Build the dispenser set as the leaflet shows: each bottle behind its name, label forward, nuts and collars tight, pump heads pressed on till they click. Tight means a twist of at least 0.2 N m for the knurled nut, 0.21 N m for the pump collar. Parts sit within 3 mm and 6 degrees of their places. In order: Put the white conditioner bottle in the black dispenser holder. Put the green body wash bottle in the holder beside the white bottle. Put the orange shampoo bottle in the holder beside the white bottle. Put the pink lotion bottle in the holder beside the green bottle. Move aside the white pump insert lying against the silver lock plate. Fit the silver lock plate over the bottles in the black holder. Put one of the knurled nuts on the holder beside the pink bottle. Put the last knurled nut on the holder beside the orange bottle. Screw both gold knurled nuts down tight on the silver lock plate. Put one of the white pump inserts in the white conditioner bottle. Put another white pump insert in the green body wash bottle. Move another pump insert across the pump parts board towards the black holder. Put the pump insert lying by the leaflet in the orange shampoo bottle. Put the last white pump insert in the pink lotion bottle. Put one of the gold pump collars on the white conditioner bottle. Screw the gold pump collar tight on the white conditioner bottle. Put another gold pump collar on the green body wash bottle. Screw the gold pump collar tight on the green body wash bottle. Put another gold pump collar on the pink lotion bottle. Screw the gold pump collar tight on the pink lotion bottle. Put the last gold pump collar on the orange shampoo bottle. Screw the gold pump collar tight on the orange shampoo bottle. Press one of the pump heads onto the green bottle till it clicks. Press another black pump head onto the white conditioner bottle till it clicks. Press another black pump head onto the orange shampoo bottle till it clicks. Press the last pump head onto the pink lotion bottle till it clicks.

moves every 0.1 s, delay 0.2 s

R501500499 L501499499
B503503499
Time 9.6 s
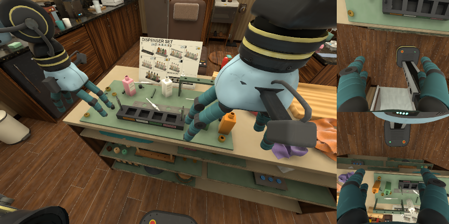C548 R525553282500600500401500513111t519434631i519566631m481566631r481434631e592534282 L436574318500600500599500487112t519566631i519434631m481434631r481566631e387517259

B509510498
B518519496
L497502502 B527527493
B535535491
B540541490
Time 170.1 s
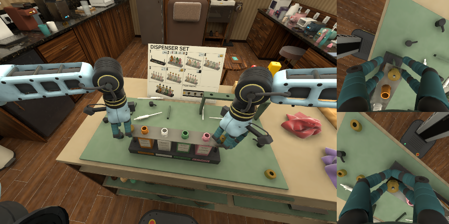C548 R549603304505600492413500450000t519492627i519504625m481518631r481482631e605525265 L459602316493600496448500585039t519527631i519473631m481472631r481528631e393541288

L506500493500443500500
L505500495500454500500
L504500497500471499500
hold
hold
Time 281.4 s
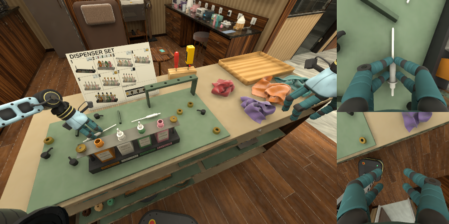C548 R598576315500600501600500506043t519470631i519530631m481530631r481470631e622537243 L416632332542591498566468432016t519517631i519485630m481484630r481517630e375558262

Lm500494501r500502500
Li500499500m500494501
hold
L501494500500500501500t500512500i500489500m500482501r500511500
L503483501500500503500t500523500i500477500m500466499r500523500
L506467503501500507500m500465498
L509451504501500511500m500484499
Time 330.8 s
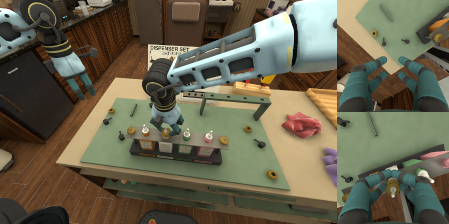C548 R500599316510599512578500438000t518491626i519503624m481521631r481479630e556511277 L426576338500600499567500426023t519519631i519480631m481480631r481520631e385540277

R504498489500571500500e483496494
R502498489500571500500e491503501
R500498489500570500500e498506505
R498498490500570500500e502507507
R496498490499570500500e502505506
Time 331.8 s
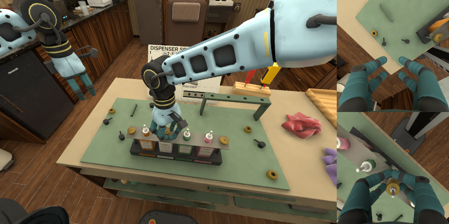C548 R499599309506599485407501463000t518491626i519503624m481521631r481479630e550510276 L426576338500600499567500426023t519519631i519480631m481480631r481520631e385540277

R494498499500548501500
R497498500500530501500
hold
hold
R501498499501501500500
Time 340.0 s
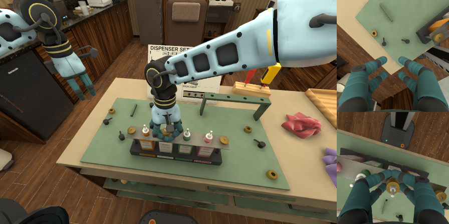C548 R497600309499599485400501508000t518491626i519503625m481521631r481479631e551509276 L426577338500600499567500426023t519519631i519480631m481480631r481520631e385540277

hold
hold
hold
hold
Rt500502500i500496498m500477490r500524490
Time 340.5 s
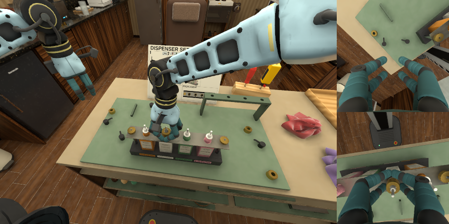C548 R496600309497599485403501526000t518491626i519503625m481521631r481479631e550508274 L426577338500600499567500426023t519519631i519480631m481480631r481520631e385540277

R502499498500497501500t500493503i500507503m500488496r500512496
R503499498500486501500t500484504i500520505m500502499r500498499
R505500498500473501500t500482504i500524506m500507500r500492500
R507500499500456500500m500508500r500492500
R508500499500443500500
R509499501500436500500m500503500r500498500
R509499503500433500500e504510509
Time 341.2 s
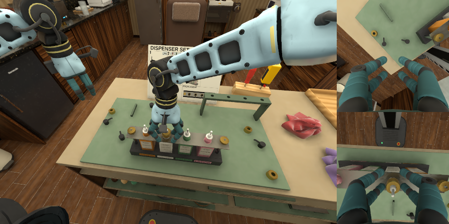C548 R498600309503599484402500481038t518472631i519527631m481528631r481472631e552511277 L426577338500600499567500426023t519519631i519480631m481480631r481520631e385540277

R508499505500433500500e504509508
R507500506500432500500m500499500e505509507
R505500507500432500500e506509507
R504500507500432500500
R502499508500432500500
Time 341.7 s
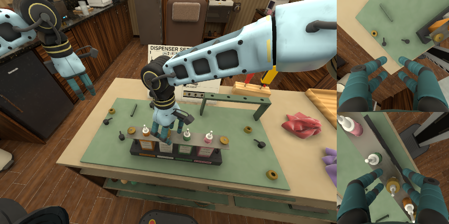C548 R501600311514599492453499412040t518472631i519528631m481529631r481471631e554514280 L426577338500600499567500426023t519519631i519480631m481480631r481520631e385540277

R500499508501432500500
R498500507501432500500
R496500507500433501500
R495500505500433500500e514509506
R494499505500432500500e515510506
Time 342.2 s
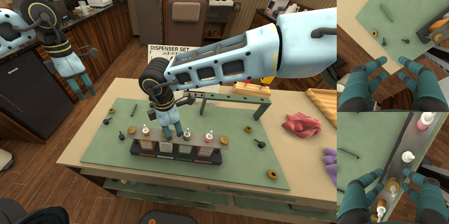C548 R501600315514599507550500413040t518472631i519528631m481528631r481471631e560518283 L426576338500600499567500426023t519519631i519480631m481480631r481520631e385540277

R493499503501432500500e516511506
R492499501500432501500e517514506
R492500499500432501500
R492500498500432501500
R492500496500432501500
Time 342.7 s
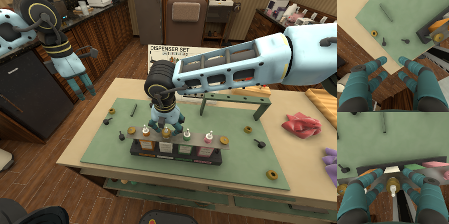C548 R497600317501599515600499496040t518472631i519528631m481528631r481471631e567523286 L426577338500600499567500426023t519519631i519480631m481480631r481520631e385540277

R493500494500432500500
R494499492500432500500
R495499491500432501500e509519506
R497499491500432501500
R499500490500432501500
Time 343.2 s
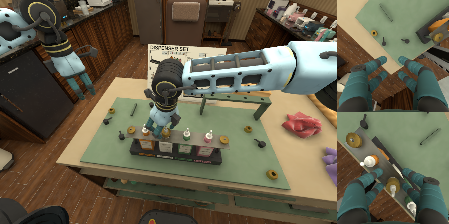C548 R493599315488599509557499582040t518472631i519528631m481528631r481471631e572532289 L426576338500600499567500426023t519519631i519480631m481480631r481520631e385540277

R501500490500432501500
R503500490500432500500
R505500490500432500500e496515505
R506500491500434500500e493513505
R506499493500442500500e493510504
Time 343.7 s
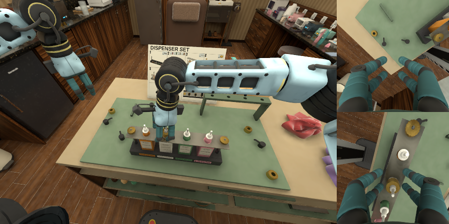C548 R493599311486599494461500592040t518472631i519528631m481528631r481471631e573540291 L426576338500600499567500426023t519519631i519480631m481480631r481520631e385540277

R505500494499454500500e494508503
R504500496500471500500
hold
R502499499500495500500
R501499499
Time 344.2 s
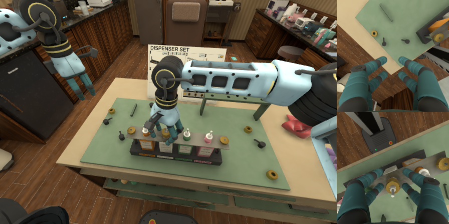C548 R495600309493599486410500544040t518472631i519528631m481528631r481471631e572542292 L426576338500600499567500426023t519519631i519480631m481480631r481520631e385540277

hold
hold
R501500499500501500500t500512500i500488500m500489500r500512500
R500500499500504500500
R499500500500514500500t500502499i500495499m500495500r500505500
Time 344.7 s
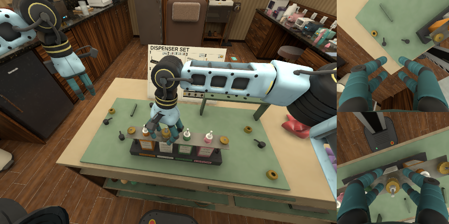C548 R495600309493599486410500543035t518475631i519526631m481526631r481474631e571543292 L426576338500600499567500426023t519519631i519480631m481480631r481520631e385540277

R497500501501527500500t500502498i500494498m500493498r500507498
R496500503501544500500t500508496i500487494m500484494r500516494
R496500504500557500500t500516494i500478490m500475489r500526489
R496500506500564500500i500481491m500474489r500526489e505485495
R498499507500567500500i500489495m500475489
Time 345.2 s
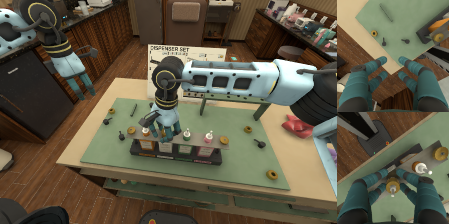C548 R493600311487599492445500584000t518491626i519504625m481521630r481479631e573541291 L426576338500600499567500426023t519519631i519480631m481480631r481520631e385540277

R499499507500568500500t500503498i500494497r500525489
R501499508500568501500
R503499508501568501500
R505499508501568500500t500504499e493480494
R506500506500568500500e489478493
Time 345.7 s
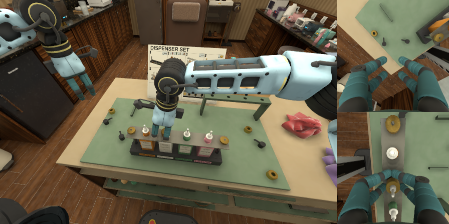C548 R493600315485599505531500595000t518491626i519503624m481521630r481479631e573534289 L426576338500600499567500426023t519519631i519480631m481480631r481520631e385540277

R507500505500569500500
R508499503501569500500
R510499502501569500500
R510499500500568500500
R510500499500568500500e481485494
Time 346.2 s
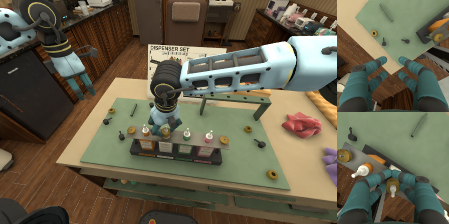C548 R496600317496599515597500524000t518491627i519503625m481521630r481479631e568525286 L426576338500600499567500426023t519519631i519480631m481480631r481520631e385540277

R510500496500568499500e480485494
R509499495500568499500e480486494
R508499493500568499500
R507499492501569500500
R506499491501568500500
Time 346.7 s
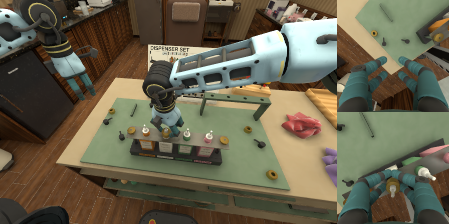C548 R500600316512599509565499424000t518491627i519503625m481521630r481479631e561519284 L426577338500600499567500426023t519519631i519480631m481480631r481520631e385540277

R504500490500568500500
R502499490500568500500
R500500490500568499500e487494494
R498499490500568499500e488493493
R496499490500568500500e490492493
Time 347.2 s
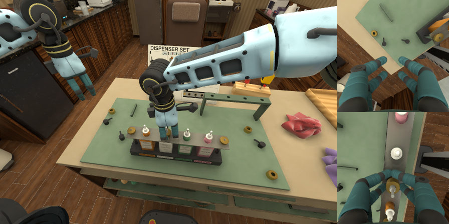C548 R501600312515599496470500405000t518491627i519503625m481521630r481479631e556515281 L426577338500600499567500426023t519519631i519480631m481480631r481520631e385540277

R495499492500568500500e492492493
R494500493500568500500e493492493
R493500495500568500500e493491492
R492499496500567500500e493490490
R493499498500558500500
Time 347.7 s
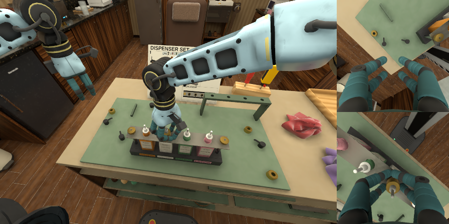C548 R498601309506599486406500465000t518491627i519503625m481521630r481479631e552512278 L426577338500600499567500426023t519519631i519480631m481480631r481520631e385540277

R495499499500547500500
R497499499500529501500
hold
hold
R501499499500501500500
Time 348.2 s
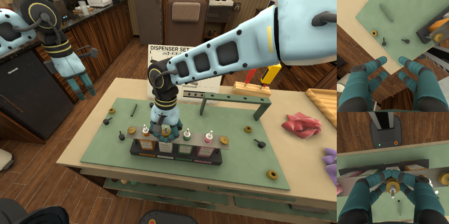C548 R496600309496599485403500526000t518491627i519503625m481521630r481479631e550508275 L426576338500600499567500426023t519519631i519480631m481480631r481520631e385540277

hold
hold
R502499498500499500500t500502499i500497498m500478491r500522491
R502499498500496500500t500493502i500508503m500489496r500511496
R504499498500485500500t500484504i500520506m500503500r500498500
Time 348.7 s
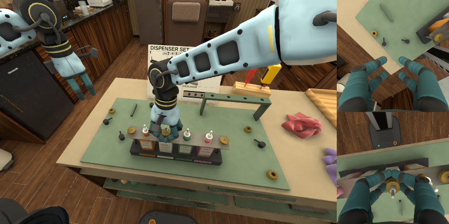C548 R496600309496599485404500527000t518491627i519503625m481521630r481479631e550508274 L426576338500600499567500426023t519519631i519480631m481480631r481520631e385540277

R505499498500471500500t500482504i500524506m500507501r500493501
R507500499501454500500m500508501r500492501
R509500500500441500500
R510500502500433500500m500503500r500497500
R509499504500430500500t500499500m500501500r500500499
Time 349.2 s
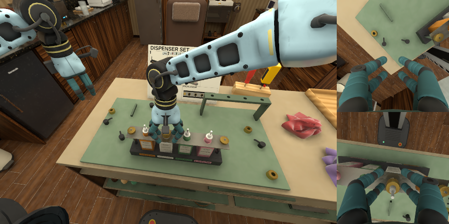C548 R498600309503599485402500480038t518473631i519527631m481528631r481472631e552511277 L426576338500600499567500426023t519519631i519480631m481480631r481520631e385540277

R508500505500429500500m500499500r500501500
R507500506500429500500m500499500
R505499507500429500500e507508506
R503499508500429500500e508507505
R501499508501429500500e509507505
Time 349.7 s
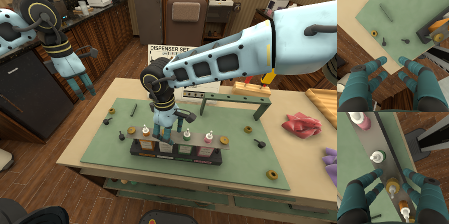C548 R501600312515599495469500405040t518472631i519528631m481529631r481472631e555515281 L426576338500600499567500426023t519519631i519480631m481480631r481520631e385540277

R499500508500429500500e512508506
R497500508500429500500e513509506
R496500507500429500500
R494499505501429501500
R493499503500429501500
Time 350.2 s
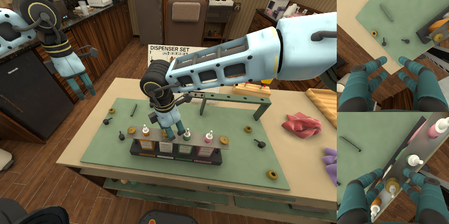C548 R500600316512599510567499426040t518472631i519528631m481529631r481472631e560519283 L426576338500600499567500426023t519519631i519480631m481480631r481520631e385540277

R492499502500429501500
R491500500500429500500e516515507
R491500498501429501500
R491500496500431501500
R493499495500440501500
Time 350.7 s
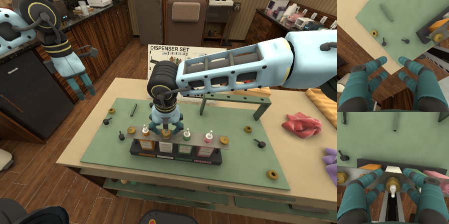C548 R495600317495599514595500532040t518472631i519528631m481529631r481472631e568525286 L426576338500600499567500426023t519519631i519480631m481480631r481520631e385540277

R496499496500452500500
R498500497501470500500
R500500498500485500500
R500500498500495501500
hold
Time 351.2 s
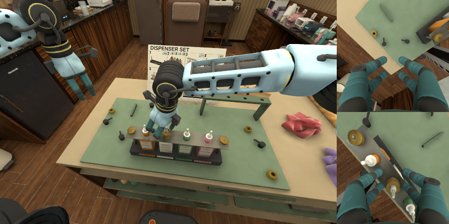C548 R494600316489599510565500576040t518472631i519528631m481529631r481472631e572531288 L426577338500600499567500426023t519519631i519480631m481480631r481520631e385540277

hold
hold
R501499499500501500500t500512500i500488500m500488500r500512500
R502499499500503500500
R502499500500510500500t500503500i500497500m500497499r500503499
R503499501501518500500t500502499i500494498m500492497r500508497
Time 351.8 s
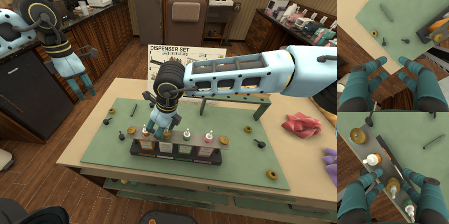C548 R493600316488599510565500576029t518478631i519523631m481523632r481477632e572531288 L426577338500600499567500426023t519519631i519480631m481480631r481520631e385540277

R504500502501530500500t500507496i500486494m500482493r500518493e493490497
R506499502500539500500t500515493i500477489m500473488r500527488e490486495
R507499501500544500500i500481491m500473488r500527488
R507499501500545500500t500506497i500490495
R506499500500540500500t500503499i500495498
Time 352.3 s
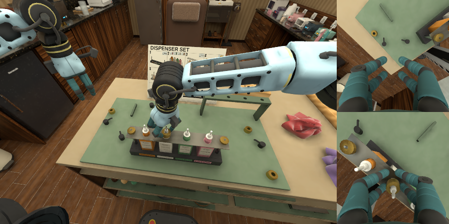C548 R495600317492599514588500547000t518491626i519504624m481521631r481479631e570526287 L426576338500600499567500426023t519519631i519480631m481480631r481520631e385540277

R505499500500532499500
R504499499500520499500
hold
hold
hold
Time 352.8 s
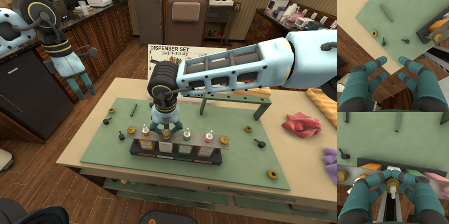C548 R497600318500599515600500501000t518491626i519503624m481521631r481479631e567523286 L426576338500600499567500426023t519519631i519480631m481480631r481520631e385540277

hold
R501499499501501501500
Rt500507497i500489494m500468484r500533484
Rt500508496i500488493m500466482r500534482
R501499499500502500500t500508496
R502499499500505500500
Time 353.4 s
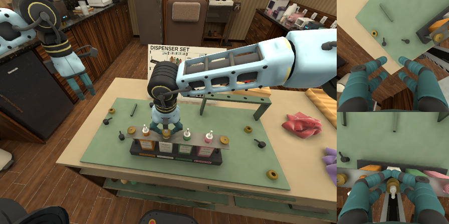C548 R497600318500599516600500499000t518491626i519502624m481521631r481480631e567523286 L426576338500600499567500426023t519519631i519480631m481480631r481520631e385540277

R502499498500508500500m500467483r500533483
R503499498500511500500i500490494
R503499498500513500500t500507497
R503499498500515500500
R503499498500515500500
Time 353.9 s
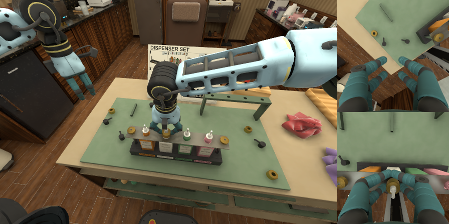C548 R498600318501599516599500489000t518491626i519502624m481521631r481480631e566522285 L426576338500600499567500426023t519519631i519480631m481480631r481520631e385540277

R503499498500515500500
R503499498500515500500m500468484r500532484
R503499498500515500500
R503499498500514500500
R503499498500514500500i500491495
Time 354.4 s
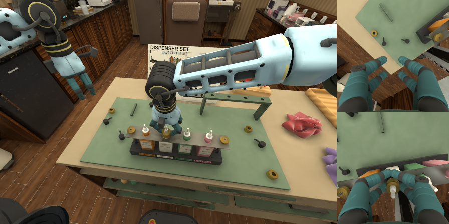C548 R499600317505599515595500467000t518491626i519502624m481521631r481480631e564521285 L426576338500600499567500426023t519519631i519480631m481480631r481520631e385540277

R503499498500515500500
R502499498500515500500
R502499498500515500500
R502499497500515500500t500506497r500531484
R503499497500515500500
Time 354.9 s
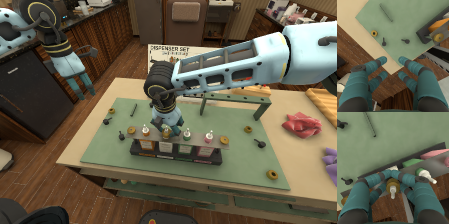C548 R499600317508599514585500448000t518491626i519502624m481521631r481480631e563520284 L426576338500600499567500426023t519519631i519480631m481480631r481520631e385540277

R503499497500515500500e494495498
R502499497500514500500
R501499499500498500500
hold
hold
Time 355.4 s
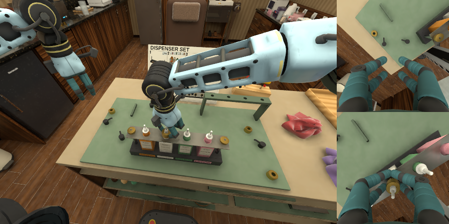C548 R500601316511599512573500431000t518491626i519502624m481521631r481480631e561519284 L426577338500600499567500426023t519519631i519480631m481480631r481520631e385540277

hold
hold
hold
R501499498500506500500
R502499497500511500500
R502499497500510500500
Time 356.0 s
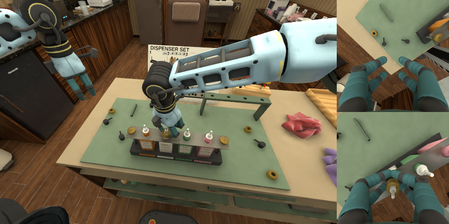C548 R500601317510599512577500437000t518491626i519502624m481521631r481480631e562519284 L426577338500600499567500426023t519519631i519480631m481480631r481520631e385540277

Rr500532484
hold
hold
hold
R501499498500504501500
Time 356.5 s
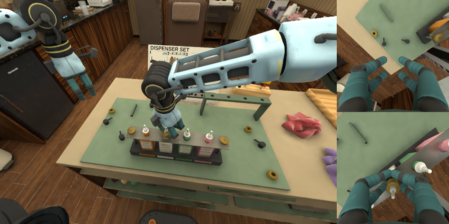C548 R500601316511599511571500430000t518491626i519502624m481521631r481480631e561519283 L426577338500600499567500426023t519519631i519480631m481480631r481520631e385540277

R502499498500507501500
hold
hold
R501499499500502500500
hold
hold
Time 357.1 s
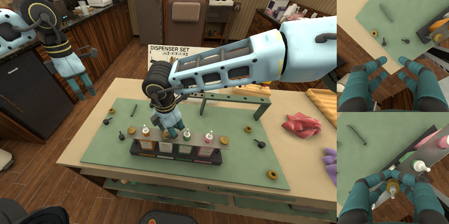C548 R500601316511599511567500426000t518491626i519502624m481521631r481480631e561519283 L426577338500600499567500426023t519519631i519480631m481480631r481520631e385540277

hold
Rt500505498i500493496m500470486r500529486
R501499498500500500500t500496502i500504502m500483494r500517494
Rt500485504i500519506m500500499r500500499
Rt500481504i500525506m500507500r500492500
R501498499i500521505m500508500r500492500
R501498499500501500500t500493501m500507500r500492500
R501498499m500503501r500497501
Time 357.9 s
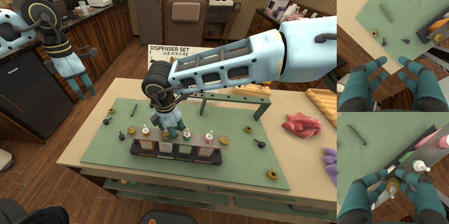C548 R500601316511599510567500426028t518476630i519520630m481525631r481475631e561519284 L426577338500600499567500426023t519519631i519480631m481480631r481520631e385540277

hold
Rm500499500r500501500
Rm500499500
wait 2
R500489498499492501500t500496500i500504500m500504500r500496500
R500478497498483501500
R504466497496472500500
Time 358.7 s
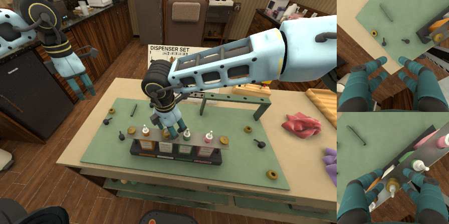C548 R500600316512599510567500426040t518472631i519528631m481529631r481472631e561519283 L426577338500600499567500426023t519519631i519480631m481480631r481520631e385540277

R512462499495464500500i500502500
R528469504495458500500
R544480509495457501500
R559494514496459501500
R567504516497462500500
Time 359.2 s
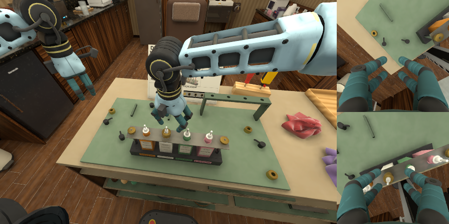C548 R505587317506599509593497464047t518468631i519532631m481532631r481468631e574519282 L426577338500600499567500426023t519519631i519480631m481480631r481520631e385540277

R570513517498465500500
R571517517498466500500
R570521518498467500500
R569524517499467500500e539525481
R568528517499468500500e534524481
